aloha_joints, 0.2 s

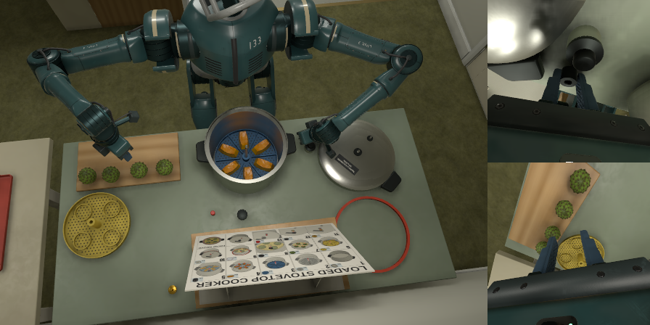R joints 114 78 -93 116 -77 106 -95, 360 -361 1021, 0 -1 -100, 72 70 0, 38. L joints 96 64 -123 123 -78 73 -112, 267 247 800, -40 -11 -91, 26 -96 0, 25. Torso joints 335. Base. Camera 767 -54 1962, -33 5 -94, 12 99 1
[1.682, 1.110, -2.149, 2.143, -1.360, 1.279, -1.963, 0.23, 1.986, 1.364, -1.627, 2.027, -1.339, 1.850, -1.650, 0.35, 0.335, 0.000, 0.000, 0.000]

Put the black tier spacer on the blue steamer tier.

[1.729, 1.136, -2.119, 2.173, -1.321, 1.336, -1.952, 0.13, 1.987, 1.364, -1.627, 2.027, -1.339, 1.850, -1.650, 0.35, 0.336, 0.000, 0.000, 0.000]
